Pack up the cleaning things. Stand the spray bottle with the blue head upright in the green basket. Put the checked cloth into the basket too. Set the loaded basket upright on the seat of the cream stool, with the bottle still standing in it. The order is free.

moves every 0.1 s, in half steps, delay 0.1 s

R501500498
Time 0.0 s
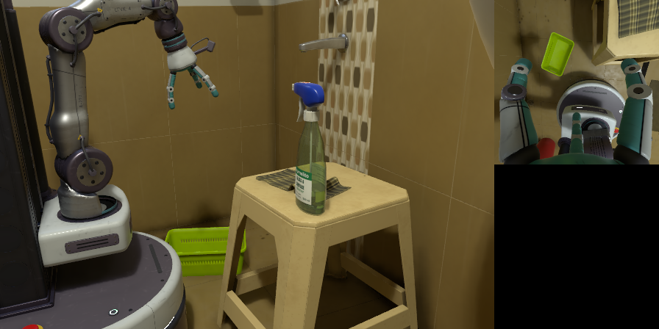C517 R463530525527594522494525403119t500431623i559534623m441534623e405490477

R501496498
R501484498e500484500
R501466498e500466500
R501452498e502454501
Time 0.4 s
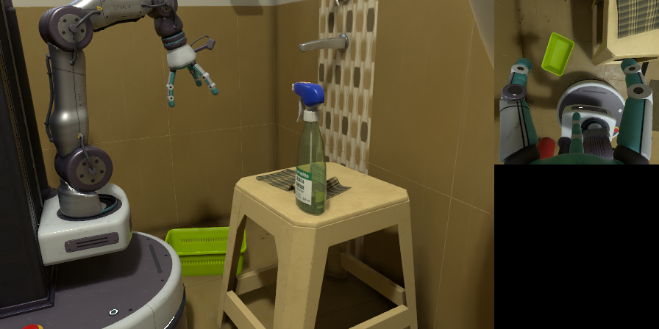C517 R463526525527594522494525403119t500431623i559534623m441534623e405487477

R501444498e504454502
R502450501e502456501
R502456501e502456501
R501458498e500456500
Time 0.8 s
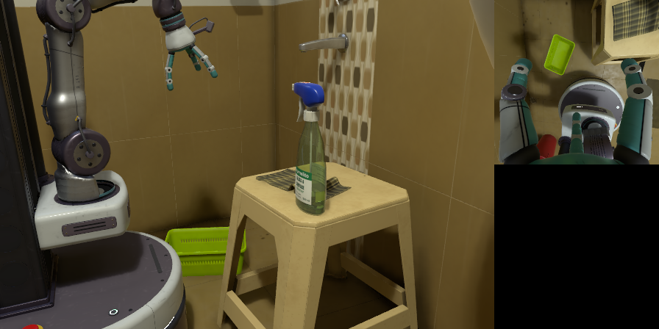C517 R463516525527594522494525403119t500431623i559534623m441534623e405477477

R501456498e500456500
R501458498e500456500
R501462498e498456499
R501474498e496462498
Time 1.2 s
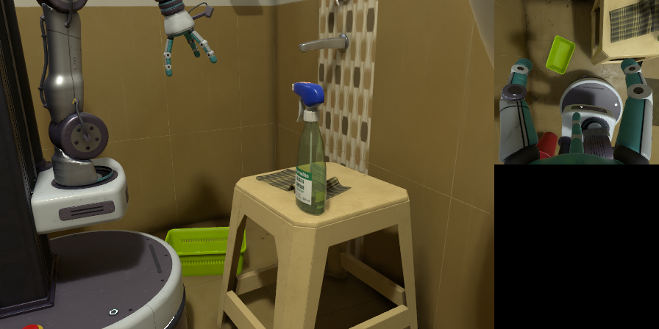C517 R463507525527594522494525403119t500431623i559534623m441534623e405468477

hold
hold
hold
hold
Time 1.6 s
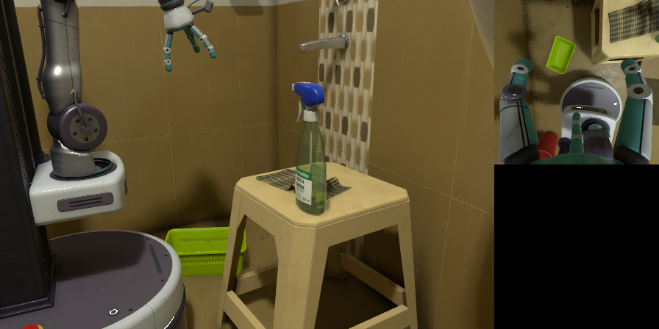C517 R463506525527594522494525403119t500431623i559534623m441534623e405466477

hold
R509498487497496496500t500507500i493496500m507496500
R522496471494492494500t500512500i490494500m510494500
R540494451490484490500t500511500i490494500m510494500
R554494434484478487500t500509499i491495499m509495499
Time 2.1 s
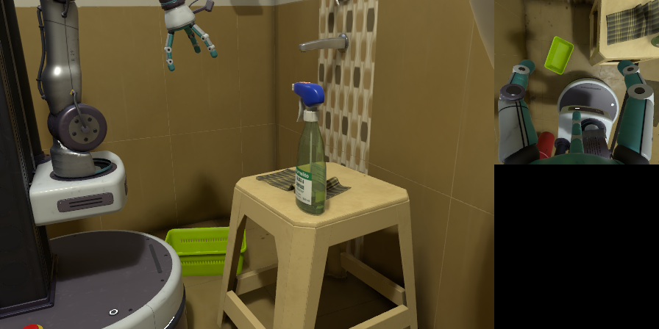C517 R465505521529593521499522402106t500440624i552530624m448530624e405466477

R563492421481474485500t500506500i491495500m509495500
R570492413479472484500t500505500i490494500m510494500
R575494408476470485500t500505500i491495500m509495500
R576494405475470487500t500506500i496498500m504498500
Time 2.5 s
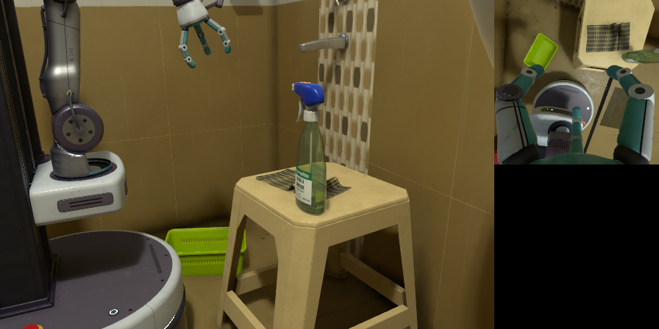C517 R478504506535592514519508402085t500448623i541524623m459524623e408466478

R575496404474470488500t500508500i496498500m504498500
R573498403473468490500t500503500i499499500m501499500
R573500403473466492500t500507500i485492498m515492498
R573502403473466492500t500501500i499499500m501499500
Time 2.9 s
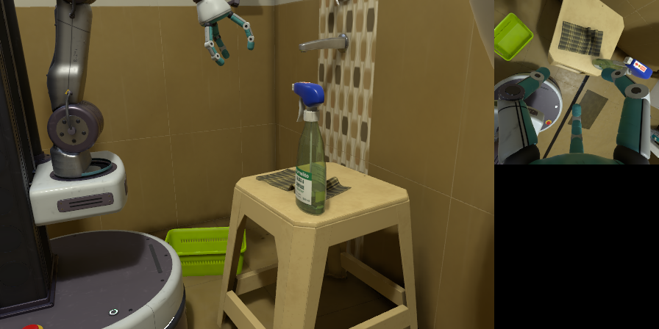C517 R493503489540592506540488409074t500454623i537521623m463521623e418467478

R573504403473468492500t500503500
R572506405473468495500t500501500
R567510409475472496500
R560512419479476498500
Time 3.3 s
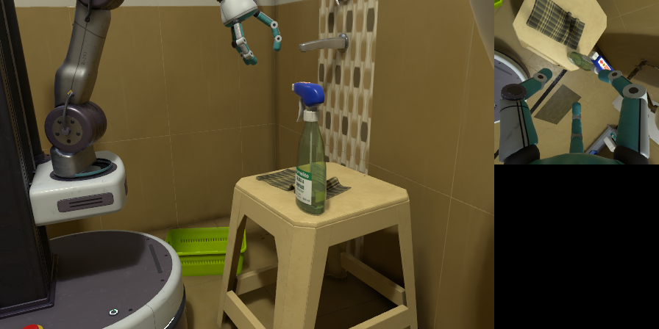C517 R507504471543590498559470425069t500457623i535520623m465520623e431471474

R546510436485482499500
R531508455489488499500
R513504475494494499500
hold
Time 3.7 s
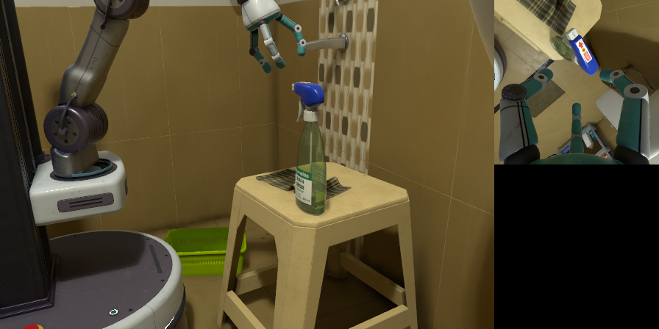C517 R516506460544590494567463436070t500458623i536521623m464521623e438475471

R500498496
hold
hold
R511510501
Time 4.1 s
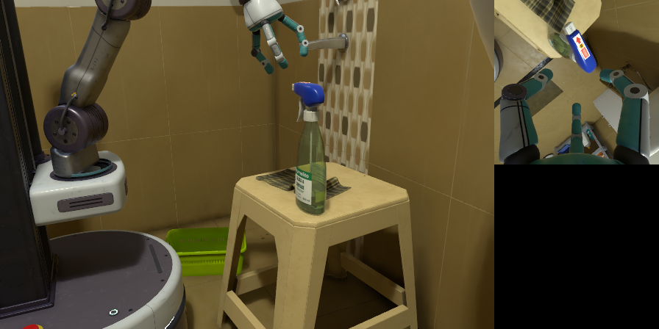C517 R516506459544590493567462436070t500458623i536521623m464521623e438475471

R521522502500498500500
R530540503
R534550500
R532556499
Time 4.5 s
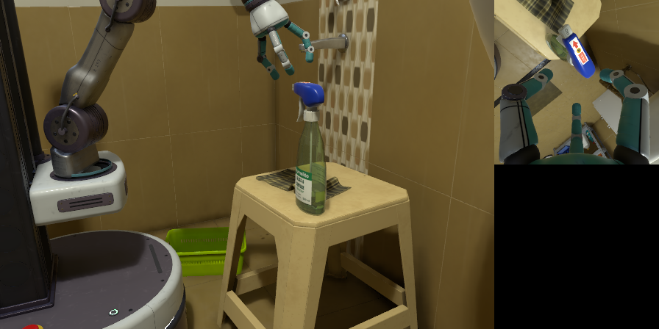C517 R521512459544590494568463437070t500458623i536521623m464521623e443477470

R529554497
R522544496
R517534498
R509518500
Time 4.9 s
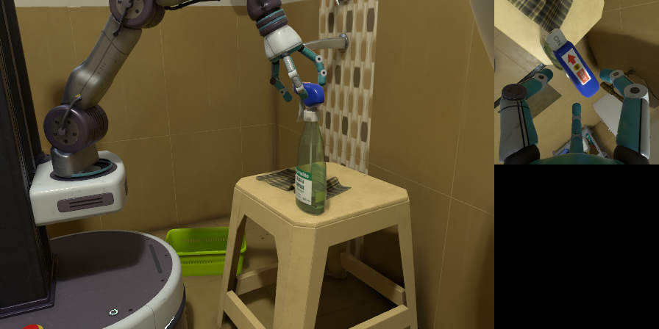C517 R526522459544590494568463437070t500458623i536521623m464521623e446480470

R503508499
hold
Rt500506500i495497500m505497500
Rt500512500i490494500m510494500
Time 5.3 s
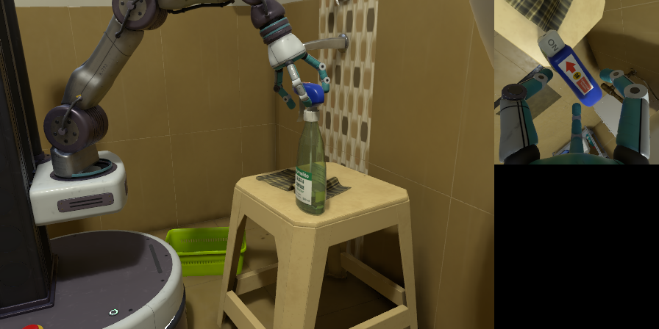C517 R527524459544590494568463437070t500458623i536521623m464521623e447480470

R500498500t500512500i490494500m510494500
Rt500512500i489494500m511494500
Rt500505499i495497499m505497499
Rt500517494i479488491m520488491
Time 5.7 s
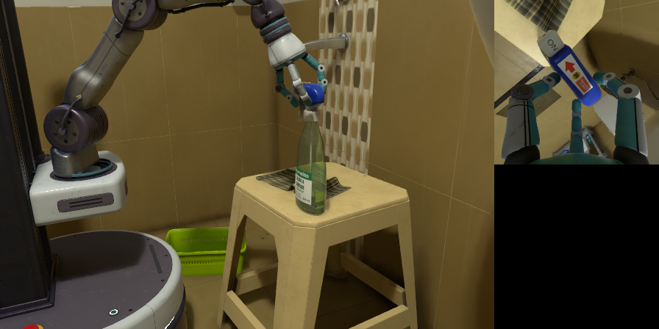C517 R527524459544590494568462437044t500472623i525515624m475514623e447480470

Rt500529486i466480478m534481478
Rt500534479i460477466m539477466
R498496499t500530482i463478469m537479470
R497484501t500526484i464479472m534480473
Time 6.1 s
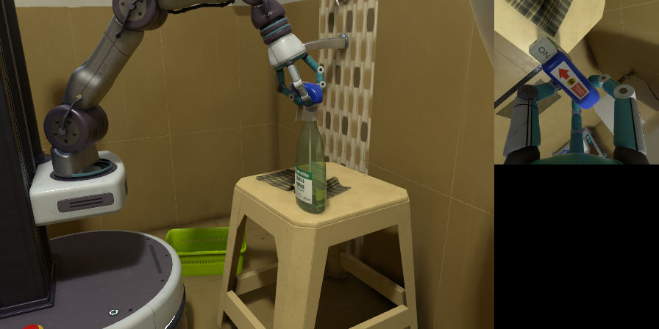C517 R527524459544590494568463437031t500480621i521512622m481511621e447480470

R496470503t500523487i466481476m531482477
R497452505t500522488i468482478m530483479
R497438505500498500500t500521489i469482479m529484480
R497444505i469483480m529484481
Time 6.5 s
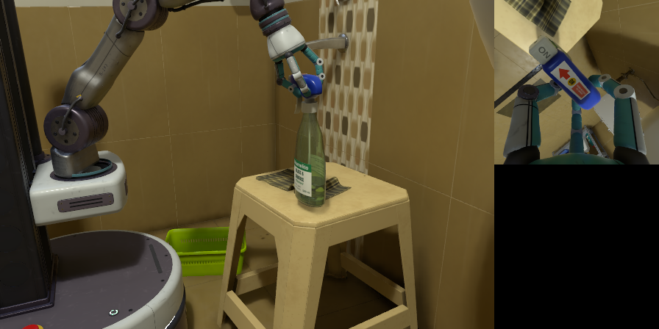C517 R527517459544590494568463437032t500479621i521512622m481511621e448481470

R498460504t500520490m528485481
R499478502m528485482
Ri470483480m528485482
Rt500520490m528486482
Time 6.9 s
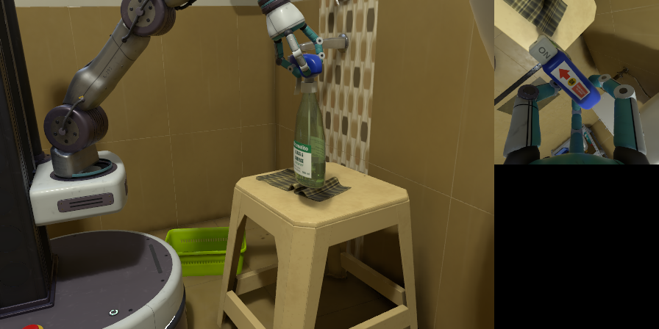C517 R527510460544590494568463437032t500479621i521512622m480511621e451483470

Rt500519491i470484482m528486483
Ri470484482m527486483
Ri470484481m527486483
Ri471484482m527487484
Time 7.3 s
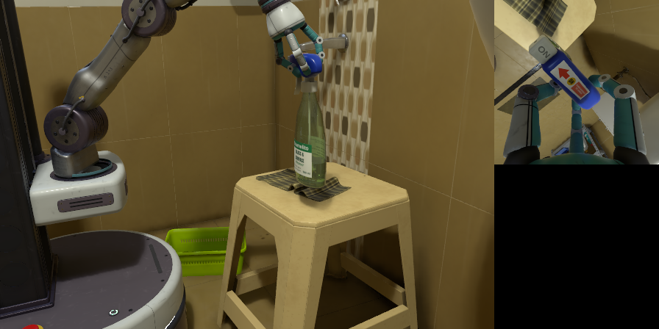C517 R527510460544590494568463437032t500479621i521512622m480511622e451483470

R492496507501498498500t500518491i471484482m527487484
R482496520501496498500i471484482m527487484
R468496542500490500500i471485483m526488485
R454496564500486500500i471485483m526488485
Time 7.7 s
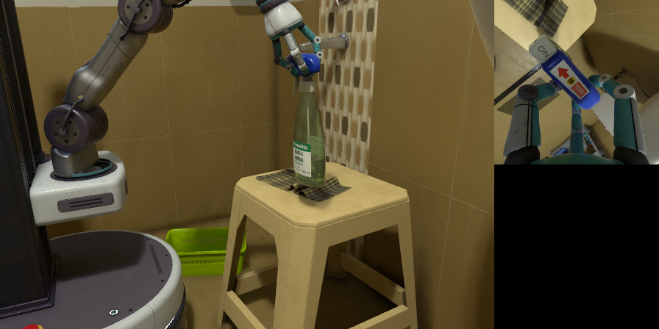C517 R524510463544589495569462439032t500479621i521512622m480511622e445479472

R441494580500480500500i471485483m527488485
R434492589500478500500i471485483m527488485
R431492594500476500500i471485483m527488485
R432494597502474501500t500518492i471485483m527488485
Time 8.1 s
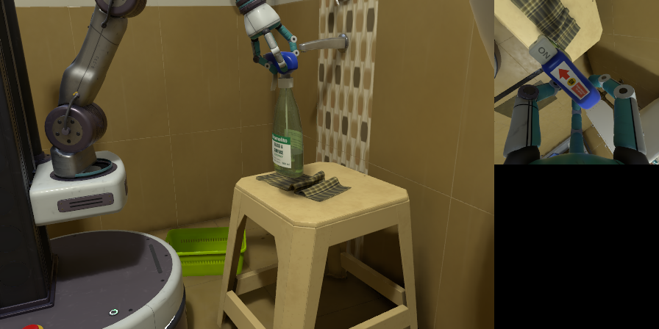C517 R513509479545589501577462449032t500479621i521512622m480511622e430471477

R432496597502472501500i472485483m527488485
R432496597502470501500t500517492i472485483m527489485
R432502597502468501500i472486483m527489485
R431510599501468503500i472486484m526489485
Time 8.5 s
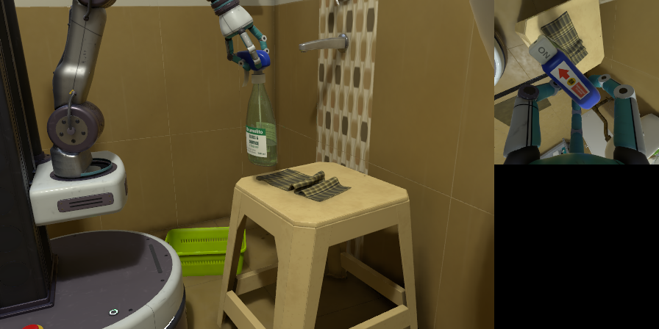C517 R499509498544589510586461466032t500479621i521512622m480511622e418467480

R433518598501466503500i472486484m526490485
R434524596502466501500i472486484m526490485
R433534594502466501500i472486484m526490485
R434542592502466501500i472486484m526490485
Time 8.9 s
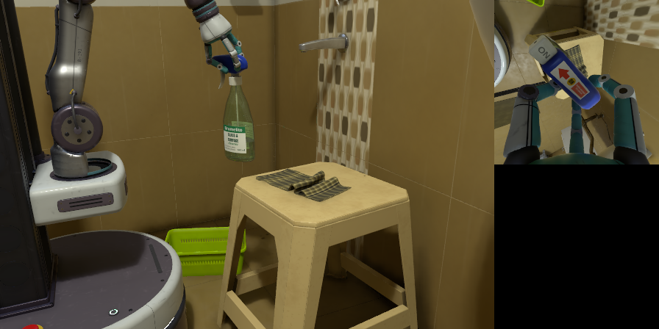C517 R486513516540589520591462487032t500479621i521512622m480511622e412466480

R436552588502468501500i472486484m526490485
R438558585502468501500i472486484m526490486
R440566581502470501500i472486484m527490486
R445572577502472501500i472486484m527490486
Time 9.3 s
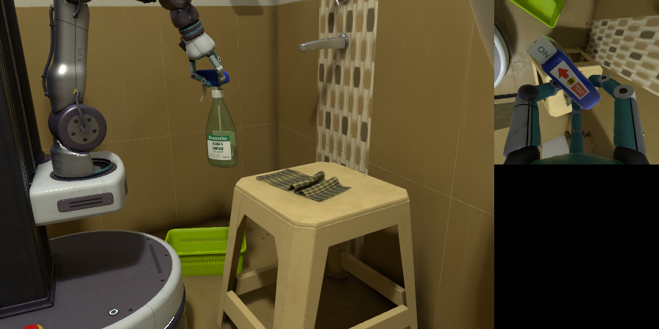C517 R474525533535589528592462508032t500479621i521512622m480511622e411466482

R448578572502474501500i472486484m527491486
R449582568502476501500t500516493i472486484m527491486
R450584564500476500500i472486484m527491486
R451586562500476500500i472486484m527491486
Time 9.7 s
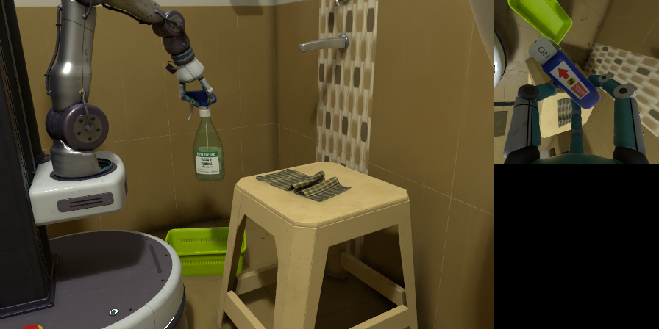C517 R464541547529589534589462524033t500479621i521512622m480512622e415468490

R452586563502478501500i472487484m527491486
R452586563502480501500i472487484m526491486
R454586559502480501500i473487485m526491486
R456588556500482500500i473487484m526491486
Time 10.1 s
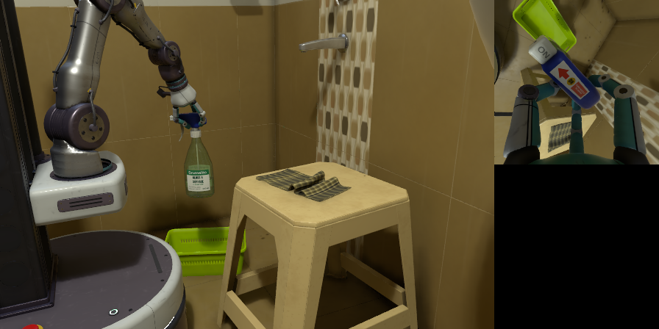C517 R455559560523590538585462537033t500479622i521512622m480512622e420473503

R460588553502484501500t500515493i473487484m526491486
R462588550502486501500i472487484m526492486
R466588545502486501500i472487484m526492486
R470586538500488500500i472487484m526491486
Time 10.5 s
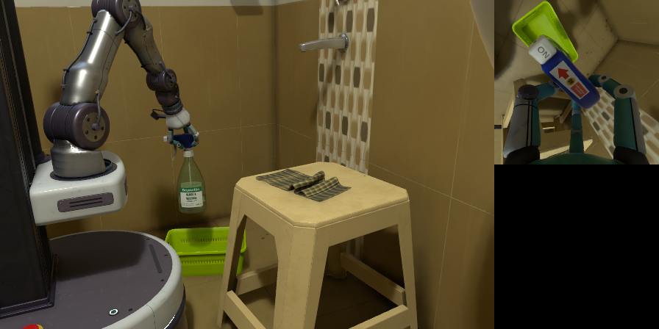C517 R448578571519590540580462546033t500478622i521512622m480512622e423483519

R477574531500492500500t500516493i472487484m527491486
R482554520502494501500i472486484m527491486
R490530510i472486483m527491486
Ri472487484m527492486
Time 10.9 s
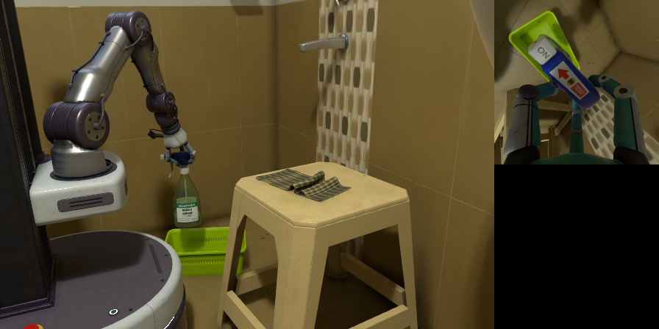C517 R443592576517590541577462551033t500478622i521512622m480512622e424491528

Rt500515493i472487484m526492486
Ri472487484m526492486
Ri472487484m526492486
R501498498i472487483m527492486
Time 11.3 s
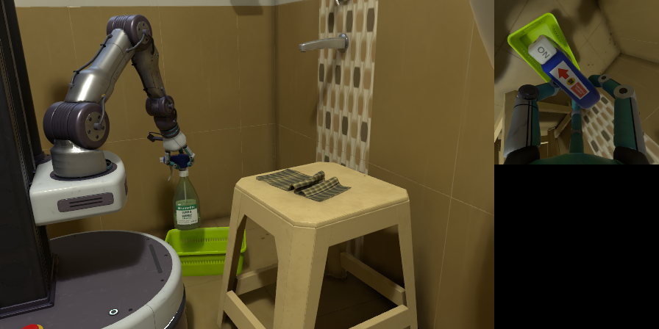C517 R443592577516590541577462551033t500478622i521512622m480512622e424491528

Ri471486483m527492486
Ri471486483m527492486
Ri471487483m527492485
Ri472487484m527492486
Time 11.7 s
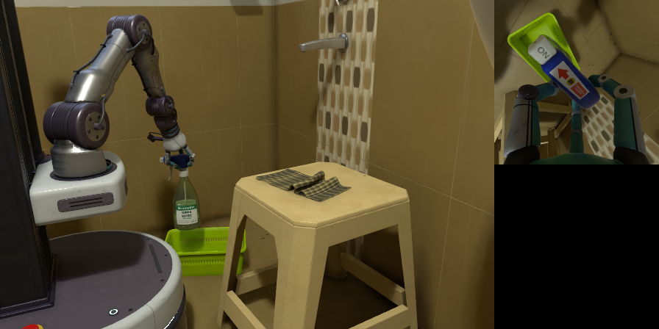C517 R443593577516590541577462551033t500478622i521512622m480512622e424491528

Ri472487484m527492486
Ri471487483m527492485
R504500497i471487483m527492486
R508510493500502500500i471487483m527492485
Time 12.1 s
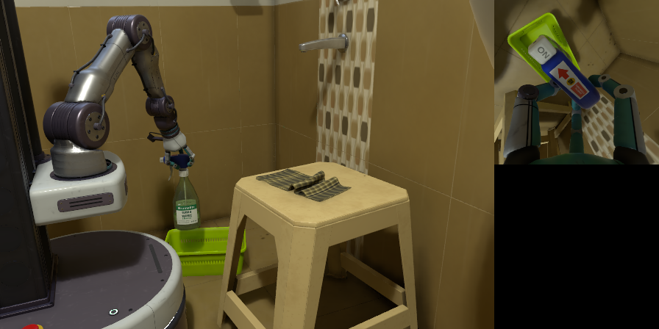C517 R443593577517590541577462551033t500478622i521512622m480512622e424492528

R514526491500504500500i471487483m527492485
R514550491i471487483m527492486
R513572493500504500500i471487483m527492485
R508584493i471487483m527492485
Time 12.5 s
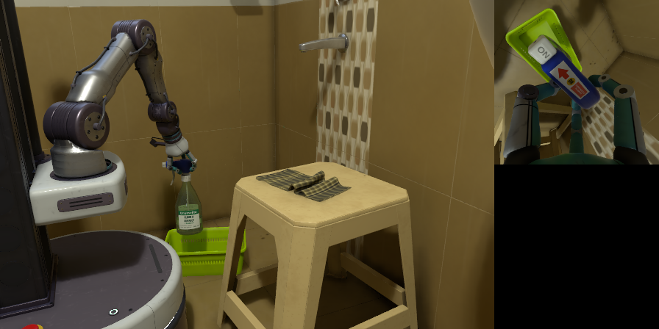C517 R445601575517590541578462549033t500478622i521512622m480511622e428499533

R503588495i471487483m527492485
R499584497i471487483m527493486
R499576497i471487483m527493485
R499556497i471487483m527493486
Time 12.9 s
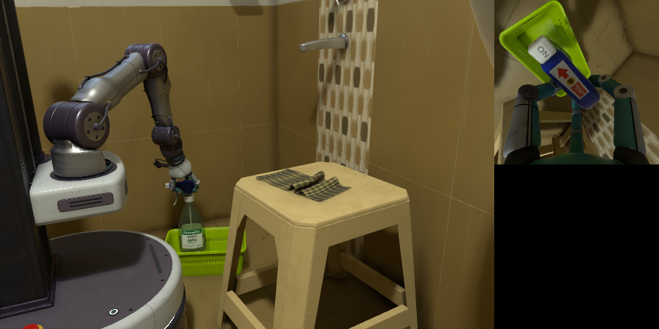C517 R446619575518590540579463549033t500478622i521512622m480511622e431514540

R501538498i471487483m527493486
R501524498i471487483m527493486
R501520498t500511496i478490490m520493491
Rt500503499i493497498m506498498
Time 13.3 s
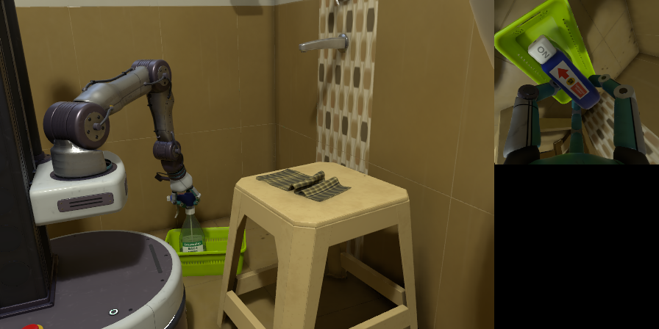C517 R446627575518590540579463549033t500478622i521512622m480511622e432521541

R500502500t500499500i501501500m499501500
Rt500497500i503501500m497501500
Rt500495500i504502500m496502500
R499498497t500481500i514508500m485509500
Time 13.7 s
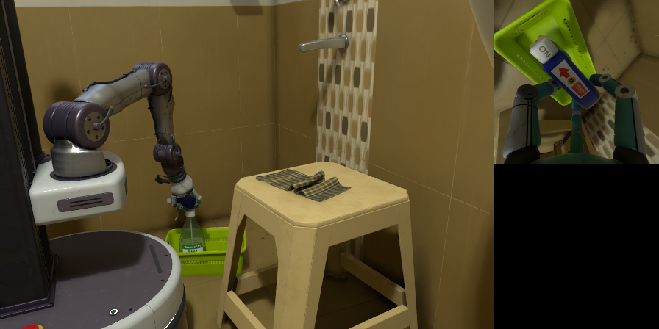C517 R446628575518590541579462549039t500476622i524514623m478513622e432522542

Rt500483501i514508500m486508501
Ri510506500m489506501
Ri504502500
hold
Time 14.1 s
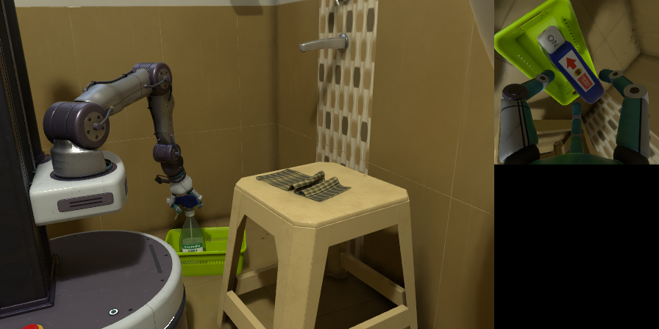C517 R446628575518590541579462549069t500459623i536521623m465520623e432521542

hold
hold
R498484495
R497466489
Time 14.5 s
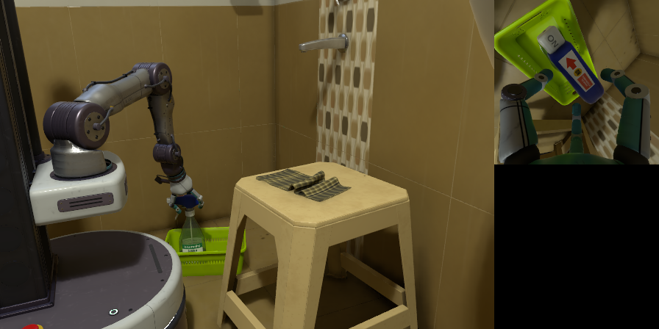C517 R446628575518590541579463549070t500458623i537521623m464521623e432520541

R493442480
R490426472
R489418469
R492416468500502500500t500505500i496497500m504498500
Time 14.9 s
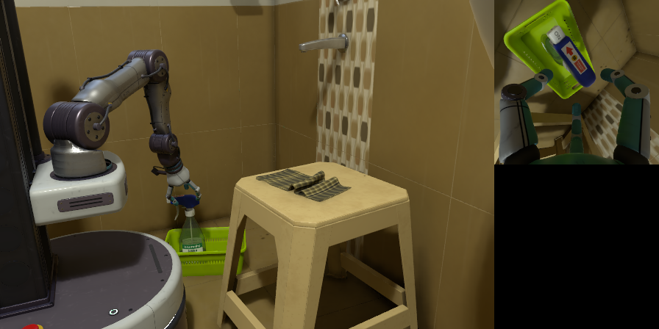C517 R444616570518590541579462548070t500458623i537521623m464521623e430507537

R505414462501510503500
R520416454502522505500
R543426446504538509500t500509499i489494498m511494498
R562436440505550512500t500501500i499499500m501499500
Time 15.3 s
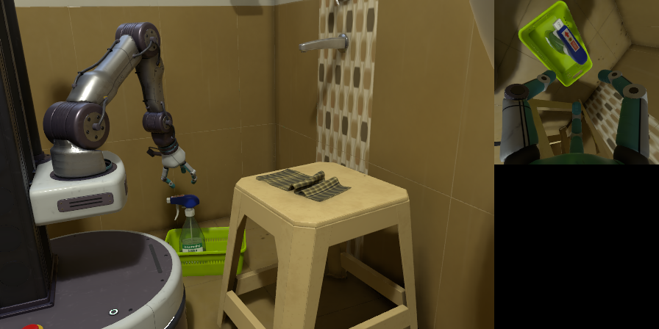C517 R446598562520590540585464539062t500463623i533519623m467519623e429491525

R573440437507558513500
R578442435507562513500
R581442435509562514500
R582444433509562512500
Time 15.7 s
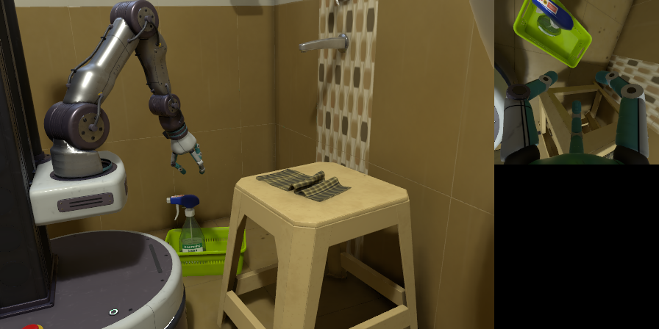C517 R460586549527590535596472499059t500464623i531518623m469518623e432481511

R582444433509562512500
R584444434510562510500
R585444432510562510500
R585446430510564510500
